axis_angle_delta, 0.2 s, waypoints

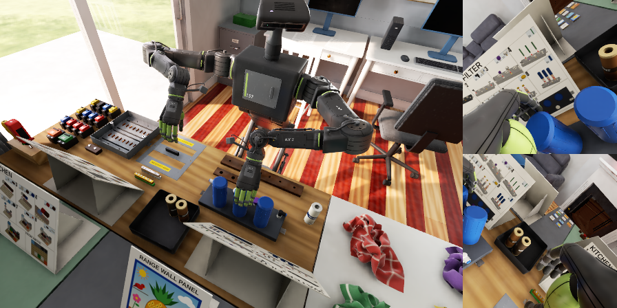R 430 -210 268, 0 -1 -100, 97 26 0, 52, tips 15 13 124, 21 80 126, 4 81 125, -12 81 122, -28 83 109. L 491 114 164, 1 0 -100, -99 -15 -1, 67, tips 15 -6 124, 21 -88 125, 4 -87 125, -13 -88 122, -28 -90 109. Base. Camera 964 272 891, -63 -28 -72, -46 89 5

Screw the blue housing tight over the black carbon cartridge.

right position: 0.0 -0.1 0.0; rotation: 0.95 0.30 0.03 0.1; gripper: 5.2; thumb: 0.0 0.0 0.0; index: 0.0 0.0 0.0; middle: 0.0 0.0 0.0; ring: 0.0 0.0 0.0; little: 0.0 0.0 0.0
left position: 0.1 -0.1 0.0; rotation: 0.00 0.00 1.00 29.5; gripper: 6.7; thumb: 0.1 0.1 0.0; index: 0.0 0.0 0.0; middle: 0.0 0.0 0.0; ring: 0.0 0.0 0.0; little: 0.0 0.0 0.0
base: 0.0 0.0 0.0
